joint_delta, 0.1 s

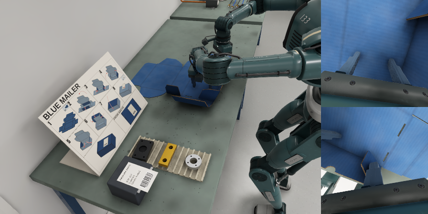R joints 73 33 -81 106 77 -90 34, 418 -89 66, -1 6 -100, 62 -78 -5, 0. L joints 88 23 -110 88 95 -58 -27, 476 39 17, 0 -21 -98, -100 0 0, 70. Torso joints 415. Base. Camera 195 972 773, 37 -65 -67, -91 -40 -11

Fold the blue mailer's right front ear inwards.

R515482521459516482557500 L490497495493493510498500 B500500500
